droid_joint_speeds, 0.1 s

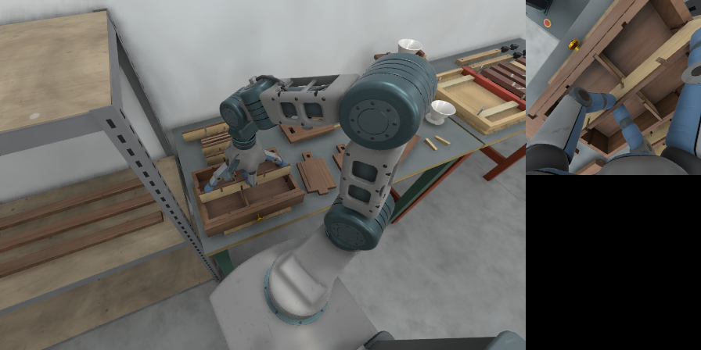R joints 78 -101 4 120 0 56 31, 382 -39 964, 1 0 -100, 99 -13 1, 0, tips 0 -8 156, 120 0 141, 0 9 156, -120 0 141. Torso joints 585. Base. Head -30 54. Camera 3 126 1547, 51 -29 -81, -50 -86 0

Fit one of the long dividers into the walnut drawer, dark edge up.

[-0.01, 0.01, 0.08, 0.05, 0.00, -0.13, 0.00, 1.00, 0.000, 0.000, 0.000, 0.000, 0.000, 0.000, 0.000, 0.000, 0.000, 0.000, 0.000, 0.000, 0.000, 0.000, 0.000, 0.00, 0.00, 0.00]
